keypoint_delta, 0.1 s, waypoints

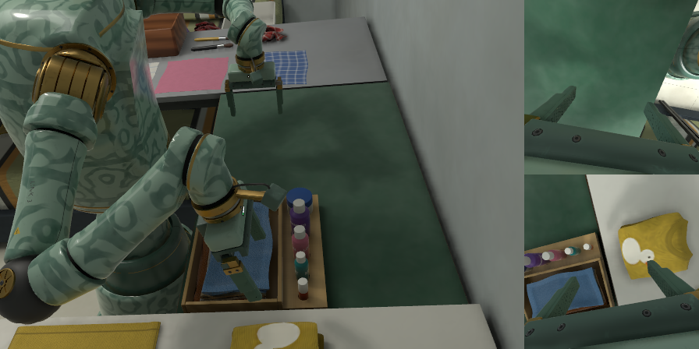R -69 562 482, 27 96 -2, -5 0 -100, 110. L -80 629 1042, -1 100 0, -100 -1 6, 110. Base. Camera 1537, -7 63 78, 99 10 0

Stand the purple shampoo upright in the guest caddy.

done
